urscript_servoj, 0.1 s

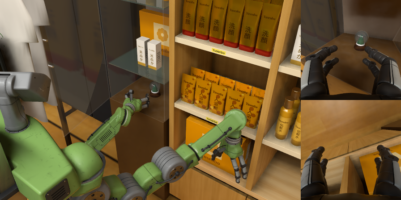R joints 20 49 42 18 127 139 37, 643 -401 632, 0 0 -100, 34 94 0, 126, tips 18 -74 147, 18 74 147, -18 74 147, -18 -74 147. L joints -12 11 36 68 119 58 -63, 771 188 679, 91 36 -21, 37 -93 0, 67, tips 18 41 147, 18 -41 147, -18 -41 147, -18 41 147. Torso joints 307. Camera -274 -754 1638, 63 52 -57, 62 -78 -3
servoj([0.3495, 0.8591, 0.7261, 0.3128, 2.2138, 2.4298, 0.6386]) # right
rq_move(0) # right
set_thumb([0.018, -0.074, 0.147]) # right
set_index([0.018, 0.074, 0.147]) # right
set_middle([-0.018, 0.074, 0.147]) # right
set_ring([-0.018, -0.074, 0.147]) # right
servoj([-0.2130, 0.1881, 0.6279, 1.1846, 2.0716, 1.0041, -1.1046]) # left
rq_move(120) # left
set_thumb([0.018, 0.041, 0.147]) # left
set_index([0.018, -0.041, 0.147]) # left
set_middle([-0.018, -0.041, 0.147]) # left
set_ring([-0.018, 0.041, 0.147]) # left
set_torso([0.307])

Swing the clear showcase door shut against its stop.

servoj([0.3492, 0.8579, 0.7265, 0.3143, 2.2139, 2.4286, 0.6395]) # right
servoj([-0.2584, 0.0216, 0.6998, 1.3350, 1.9477, 1.1488, -1.1094]) # left
rq_move(121) # left
set_middle([-0.018, -0.042, 0.147]) # left
set_ring([-0.018, 0.042, 0.147]) # left
